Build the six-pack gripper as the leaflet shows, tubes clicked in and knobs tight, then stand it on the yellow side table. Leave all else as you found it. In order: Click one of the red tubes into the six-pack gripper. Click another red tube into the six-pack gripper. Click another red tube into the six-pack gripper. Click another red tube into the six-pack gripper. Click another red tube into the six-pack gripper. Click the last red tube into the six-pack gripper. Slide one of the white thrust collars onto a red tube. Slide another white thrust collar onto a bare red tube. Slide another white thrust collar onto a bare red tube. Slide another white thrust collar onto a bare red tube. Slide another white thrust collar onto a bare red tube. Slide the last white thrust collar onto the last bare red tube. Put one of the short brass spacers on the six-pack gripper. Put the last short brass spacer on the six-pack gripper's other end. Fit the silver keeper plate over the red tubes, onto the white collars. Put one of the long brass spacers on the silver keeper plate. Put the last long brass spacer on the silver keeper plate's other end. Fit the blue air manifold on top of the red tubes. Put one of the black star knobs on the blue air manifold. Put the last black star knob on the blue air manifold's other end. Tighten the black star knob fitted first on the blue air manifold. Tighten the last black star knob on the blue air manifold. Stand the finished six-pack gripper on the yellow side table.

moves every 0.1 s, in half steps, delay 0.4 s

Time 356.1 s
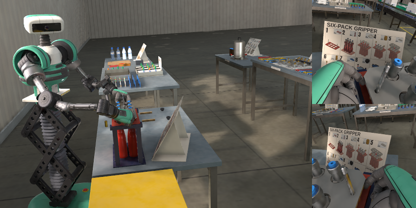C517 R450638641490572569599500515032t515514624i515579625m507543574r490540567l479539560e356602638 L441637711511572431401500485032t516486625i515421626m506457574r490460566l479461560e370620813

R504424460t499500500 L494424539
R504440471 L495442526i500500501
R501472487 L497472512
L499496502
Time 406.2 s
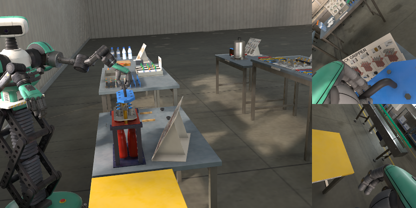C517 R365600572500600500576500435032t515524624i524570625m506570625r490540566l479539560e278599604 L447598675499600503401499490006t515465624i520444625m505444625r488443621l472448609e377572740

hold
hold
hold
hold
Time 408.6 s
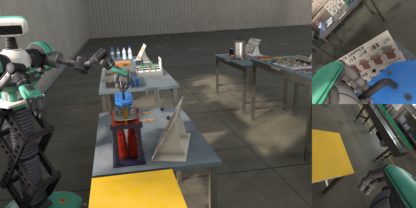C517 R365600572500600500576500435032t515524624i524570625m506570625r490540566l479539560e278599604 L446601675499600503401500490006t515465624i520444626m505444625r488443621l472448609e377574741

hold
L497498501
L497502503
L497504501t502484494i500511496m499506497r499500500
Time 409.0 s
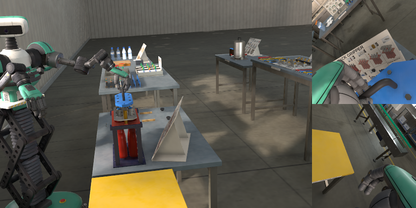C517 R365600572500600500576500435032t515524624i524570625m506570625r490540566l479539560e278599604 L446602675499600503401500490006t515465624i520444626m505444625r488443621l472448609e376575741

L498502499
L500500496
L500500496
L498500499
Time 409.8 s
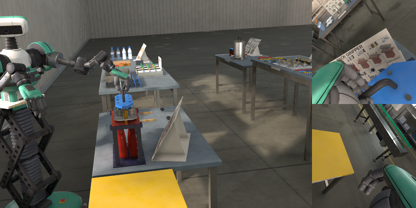C517 R365600572500600500576500435032t515524624i524570625m506570625r490540566l479539560e278599604 L446604674499600503401500490006t515465624i521444626m503444625r487442621l472448609e376576741

L500502500
L499502497
L499506497
L498508499
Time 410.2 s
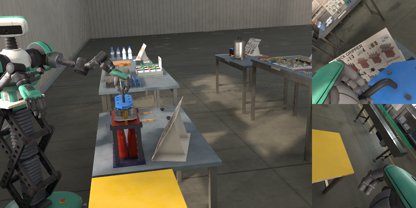C517 R365601572500600500576500435032t515524624i524570625m506570625r490540566l479539560e278599604 L445605675499600503401500490006t516465624i521444626m503444625r487442621l472448609e376576742

L497508501
L497504501
hold
hold
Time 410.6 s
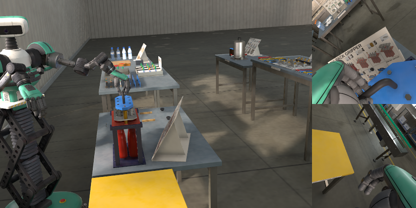C517 R365600572500600500576500435032t515524624i524570625m506570625r490540566l479539560e278599604 L446606675499600503401500490006t516465624i521444626m503444625r487442621l472448609e376577741

L500502500t500488496i499508497m501504498r500501500
Lt500496499i500503499m500501499
L497500501t500501500i500499500m500499500r500499500l500499500
L497500501t500502500i500498500m500499500r500498500l500498500
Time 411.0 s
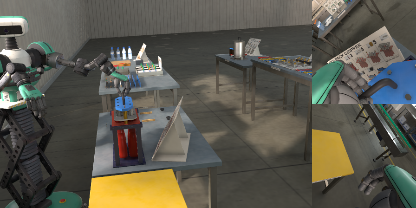C517 R365600572500600500576500435032t515524624i524570625m506570625r490540566l479539560e278599604 L445607675499600503401500490006t516465624i521444626m503444625r487442621l472448609e376578741

Lt500502500i500498500m500498500r500497500l500497500
Lt500502500i500498500m500498500r500497500l500497500
Lt500505500i500493500m500493500r500494500l500494500
Lt500510500i500488500m500488500r500490500l500484500
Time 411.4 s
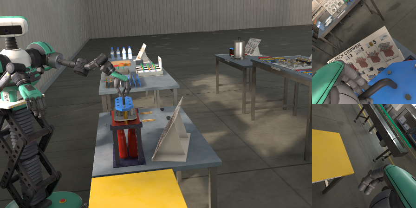C517 R365600572500600500576500435032t515524624i524570625m506570625r490540566l479539560e278599604 L445608675499600503401500490009t515467624i521443626m503443625r487442621l472447609e376578741

Lt500511500i500487500m500488500r500489500
Lt500507500l499486500
Lm501496500l501492500
Li500499500
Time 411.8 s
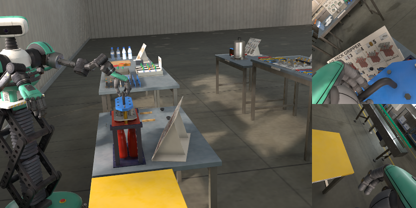C517 R365600572500600500576500435032t515524624i524570625m506570625r490540566l479539560e278599604 L445608675499600503401500490021t515472624i521436626m503436625r487435621l472440609e376578741

R500492500 L500496500
R500460500 L500478500
R499430502 L500456500
R497440501 L500434500
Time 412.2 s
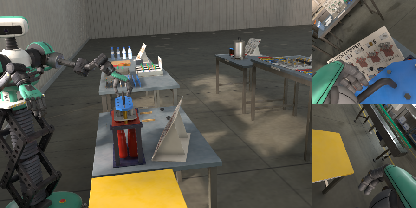C517 R365600572500600500576500435032t515524624i524570625m506570625r490540566l479539560e278599604 L445608675499600503401500490036t515479624i521427626m504428625r487428621l472425609e376578741

R497474501 L499422502
L499414502e507450490
L500418500
R500500500 L500446500
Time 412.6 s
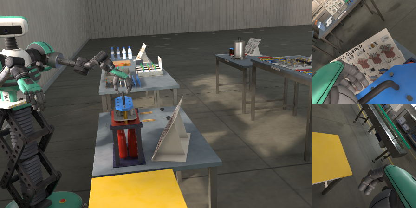C517 R365591573501600500576500436032t515524624i524570625m506570625r490540566l479539560e281594602 L445600675499600503401500490036t515479624i521427626m504428625r487428621l473425609e376574740

hold
hold
L500500500
hold
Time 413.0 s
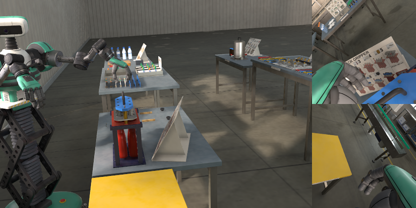C517 R365590572500600500576500436032t515524624i524570625m506570625r490540566l479539560e282594602 L445585675499600503401500490036t515479624i521427626m504428625r487428621l473425609e377566738

hold
hold
R499500497
hold
R501500498
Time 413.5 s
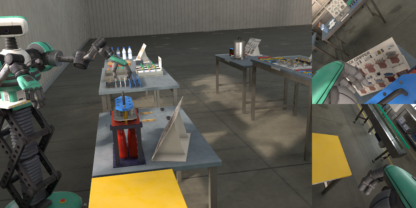C517 R365590573500600500576500436032t515524624i524570625m506570625r490540566l479539560e282594602 L445585675499600503401500490036t515479624i521427626m504428625r487428621l473425609e377566738

hold
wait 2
B501501502
B502506509
B505513520
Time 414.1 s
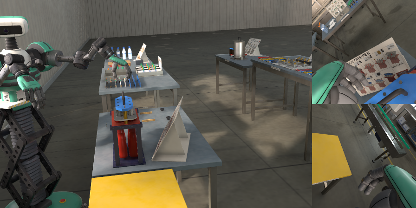C517 R365591572500600500576500436032t515524624i524570625m506570625r490540566l479539560e282594602 L445585675499600503401500490036t515479624i521427626m504428625r487428621l473425609e377566738

B508521531
B510528542
B512535552
B514541561
B516546568
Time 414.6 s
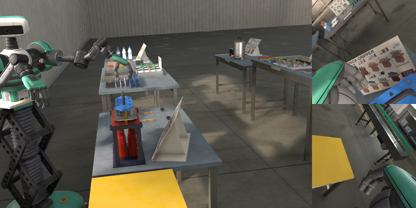C517 R372591577501600501579500438032t515524624i524570625m506570625r490540566l479539560e286594604 L448585682500600503401500486036t515479624i521427626m504428625r487428621l473425609e378566742

B516550575
B517554581
B518557585
B519559587
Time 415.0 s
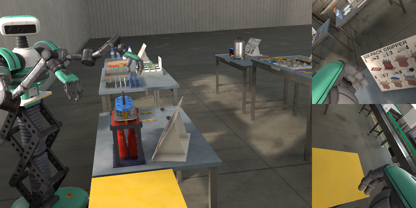C517 R408591608500600501588500453032t515524624i524570625m506570625r490540566l479539560e319594621 L464585725499600503405500469036t515479624i521427626m504428625r487428621l473425609e384566774

B518559587
B518559586
B518557584
B518554581
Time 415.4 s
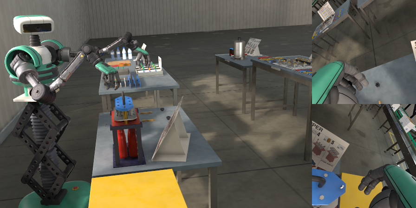C517 R444591658500600500597500474032t515524624i524570625m506570625r490540566l479539560e355594650 L473586785498600502414499448036t515479624i521427626m504428625r487428621l473425609e383566814

B516550576
B515546569
B514541560
B512534551
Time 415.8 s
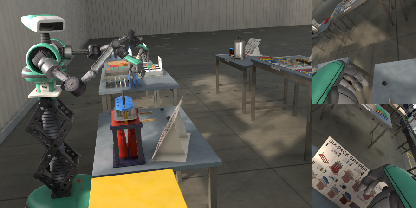C517 R466591709500600500600500495032t515524624i524570625m506570625r490540566l479539560e378594678 L468586840498600502427499432036t515479624i521427626m504428625r487428621l473425609e377566844

B510527542
L499496493502500501500 B507521532
B505514520
hold
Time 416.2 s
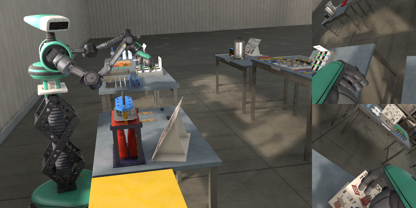C517 R477590762500600500599500515032t515524624i524570625m506570625r490540566l479539560e399594719 L453586890497600501442499419036t515479624i521427626m504428625r487428621l473425609e360566880

hold
hold
hold
hold
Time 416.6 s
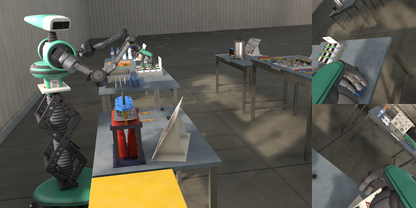C517 R478590779500600500598500521032t515524624i524570625m506570625r490540566l479539560e403594730 L446586905497600501447499415036t515479624i521427626m504428625r487428621l473425609e354566889

hold
hold
hold
hold
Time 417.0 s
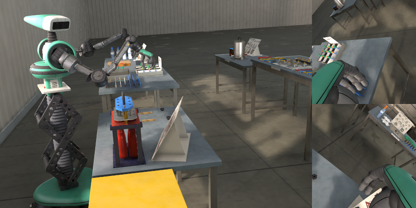C517 R478591778500600501598500521032t515524624i524570625m506570625r490540566l479539560e403594731 L446585904497600502447500415036t515479624i521427626m504428625r487428621l473425609e354566889

hold
R500506500 L500506500
R499516502e501518503 L499518502e504526495
R499528502e503534503 L499530502e507546494
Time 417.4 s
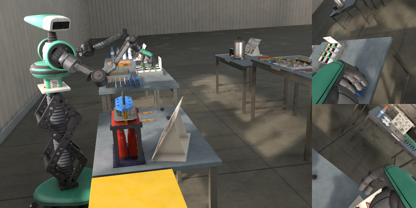C517 R478591778500600500598500521032t515524624i524570625m506570625r490540566l479539560e403594731 L446585904497600501447500415036t515479624i521427626m504428625r487428621l473425609e354566889

R500542500e505548504 L500542500e509562495
R503548499e504550502 L503548499e507564499
R502554501e502554501 L502556501e507566499
R500550500e504550502 L500550500e508562501
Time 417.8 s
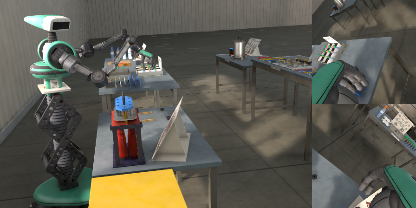C517 R478593778500600500598500521032t515524624i524570625m506570625r490540566l479539560e403595731 L446588904497600501447500415036t515479624i521427626m504428625r487428621l473425609e354567889

R498544499499500502500e506548501 L500544500499500502500e508556501
R498542499e508548501 L498542499e510556502
R500544500e508550501 L500544500e509560504
R502546501e506552501 L500546500e508562506
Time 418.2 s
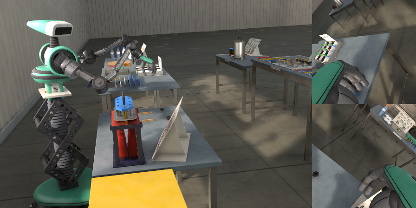C517 R478604778500600500598500521032t515524624i524570625m506570625r490540566l479539560e403608731 L446599905497600501447499415036t515479624i521427626m504428625r487428621l473425609e356583889

R502544501e508552501 L500544500e509560504
R500544500e508552501 L500544500e509560504
R497544501e508554501 L501546498e509562504
R497546501e508554501 L500548500e509564504
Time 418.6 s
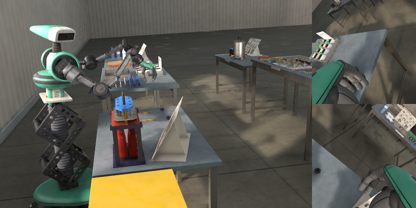C517 R478614778499600500598501521032t515524624i524570625m506570625r490540566l479539560e405618731 L446609904496600501447499415036t515479624i521427626m504428625r487428621l473425609e357595889

R500544500e510552502 L500544500e511562505
R500546500e508552501 L500544500e511562505
R500542500e510550502 L500540500e511560505
R500544500e510552502 L500542500e511562505
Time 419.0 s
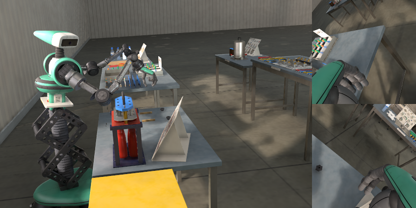C517 R478623778499600500598501521032t515524624i524570625m506570625r490540566l479539560e406629731 L446618904496600501447499415036t515479624i521427626m504428625r487428621l473425609e359608890

R500542500e511552500 L500542500e514562504
R500546500e511554500 L498546499e514566504
R498540499e513552501 L498542499e514564504
R498538499e514552502 L498538499e514564502
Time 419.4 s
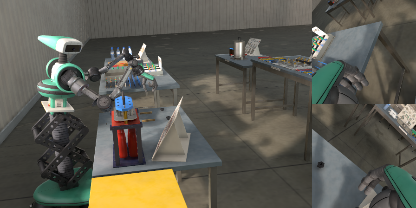C517 R478632778499600500598501521032t515524624i524570625m506570625r490540566l479539560e408639732 L446627905496600501447499415036t515479624i521427626m504428625r487428621l473425609e361620891

R498532499e516550503 L498530499e520560500
R498522499501500498500e518542504 L498520499500500500500e518552499
Re512526503 L498508499501500498500e513534495
R498498499 L498498499e507514494
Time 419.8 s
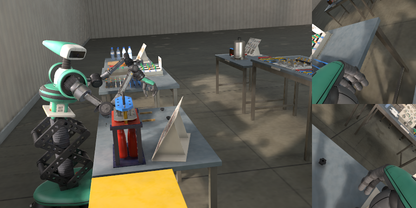C517 R478640778499600500598501521032t515524624i524570625m506570625r490540566l479539560e410650732 L446635904496600501447499415036t515479624i521427626m504428625r487428621l473425609e364633892

L496496498
hold
hold
hold
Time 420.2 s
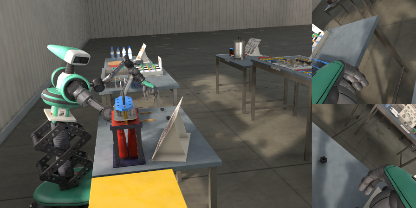C517 R479643778500600500598500521032t515524624i524570625m506570625r490540566l479539560e413656732 L446638904497600501447500415036t515479624i521427626m504428625r487428621l473425609e367640892

R525524533t500497500i500503500m500503500
R547544562500502500500t500492500i500509500m500508500
R562558582500504500500t500489500i500511500m500511500
R565558581
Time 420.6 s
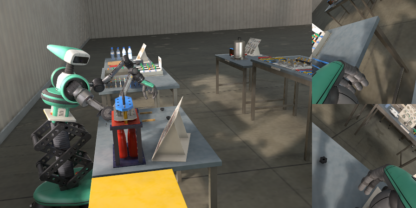C517 R478643778500600500598500521032t515524624i524570625m506570625r490540566l479539560e413655732 L446638904497600501447500415036t515479624i521427626m504428625r487428621l473425609e367640891

R565558581501504498500
R563556580
R562556582501504498500
R565558581
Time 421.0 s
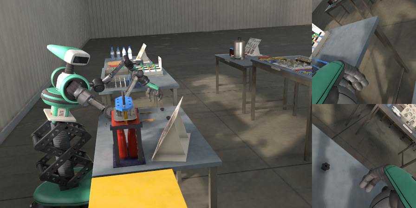C517 R487651790499600500598501519049t515515624i524579625m507579625r490540566l479539560e415656739 L446638904497600501447500415036t515479624i521427626m504428625r487428621l473425609e367640891

R565560581499504497500
R560560577
R544564559
R527564534502502496500
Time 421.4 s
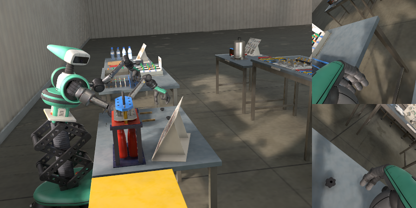C517 R501664808499600500598501517054t515512624i524581625m507582625r490540566l479539560e419653755 L446638904497600501447500415036t515479624i521427626m504428625r487428621l473425609e367640891

R511546514
hold
hold
R500500500
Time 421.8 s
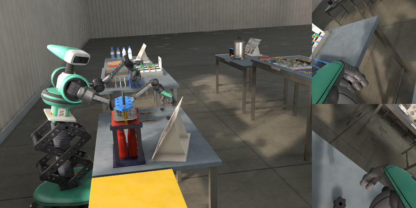C517 R510676820499600499599501516054t515512624i524581625m507582625r490540566l479539560e421650767 L446638904497600501447500415036t515479624i521427626m504428625r487428621l473425609e367640891

hold
hold
R493530501
R488562503
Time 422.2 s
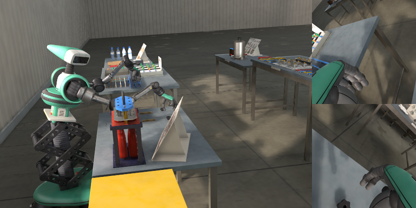C517 R511679820500600500599500515054t515512624i524581625m507582625r490540566l479539560e420650767 L446638904497600501447500415036t515479624i521427626m504428625r487428621l473425609e367640891

R488578503
R494564504
R497548503
R497534501
R498518499
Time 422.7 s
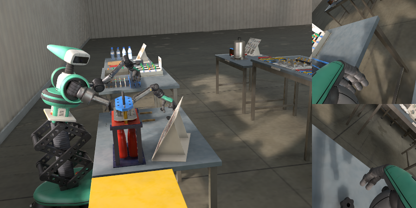C517 R510685821500600500599500515054t515512624i524581625m507582625r490540566l479539560e419653767 L446638904497600501447500415036t515479624i521427626m504428625r487428621l473425609e367640891

hold
hold
hold
hold
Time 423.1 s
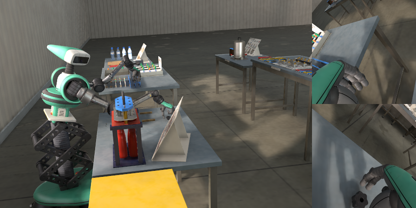C517 R509696821500600500599500515054t515512624i524581625m507582625r490540566l479539560e416657767 L446638904497600501447500415036t515479624i521427626m504428625r487428621l473425609e367640891

hold
R500498500
hold
R499498502
R499500502
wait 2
R498496499t500506500i500495500m500495500
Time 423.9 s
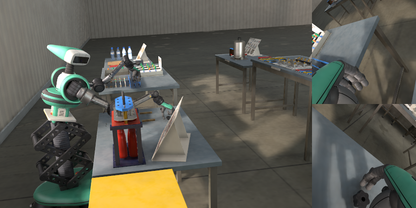C517 R509696821500600500599500515054t515512624i524581625m507582625r490540566l479539560e416657767 L446638904497600501447500415036t515479624i521427626m504428625r487428621l473425609e367640891

R499494497
R499496497t500506500i500495500m500495500
Rt500504500i500496500m500495500
Rt500504500i500496500m500495500
Ri500496500m500495500
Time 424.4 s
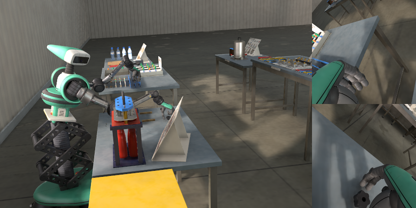C517 R509696821500600500599500515047t515516624i524578625m506578625r490540566l479539560e416657767 L446638904497600501447500415036t515479624i521427626m504428625r487428621l473425609e367640891

Rt500504500i500496500m500495500
Rt500504500i500496500m500495500
Rt500504500i500496500m500495500
Rt500504500i500496500m500495500
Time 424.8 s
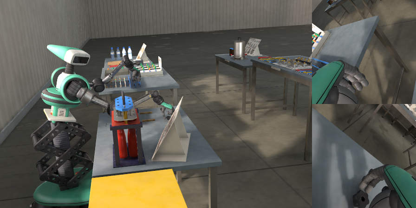C517 R509696821500600500599500515038t515520624i524573625m506573625r490540566l479539560e416657766 L446638904497600501447500415036t515479624i521427626m504428625r487428621l473425609e367640891

Rt500504500i500496500m500497500
Rt500499500i500496501m500500499
R500498500i500499500m500500499
R500494500t500509498i499498499m500495498r500500499l500500499
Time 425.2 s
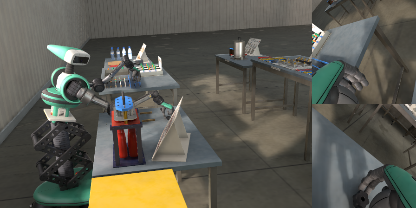C517 R509696821500600500599500515030t515524624i524569625m506568626r490540566l479539560e416657767 L446638904497600501447500415036t515479624i521427626m504428625r487428621l473425609e367640891

R498484499t501519496i499495498m499491498r500500497l501500497
R496470498t502524493i499492497m499488496
R483444495500496500500i499491498r500500497
R466420492500494500500i499490497m500487495r500500497l501501497
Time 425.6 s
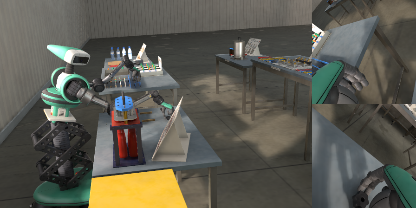C517 R509695821500600500599500515028t515523625i524566625m506567625r490540566l479539560e417657767 L446638904497600501447500415036t515479624i521427626m504428625r487428621l473425609e367640891

R449408486500490500500e502502461
R438406482499488502500r500500497
R432408481499488502500r500500497l500500498
R432408481499488502500
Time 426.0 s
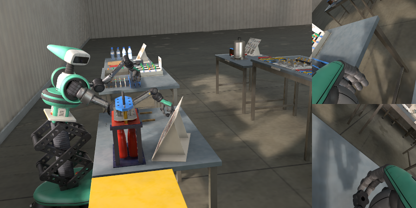C517 R506685820500600500598500517025t515527624i524566625m506566625r490540562l479539556e417657764 L446638904497600501447499415036t515479624i521427626m504428625r487428621l473425609e367640891

R432408481499486502500r500501497l500500498
R433406479499486502500
R430408480499486502500
R432406481499488502500r499501499l500501499
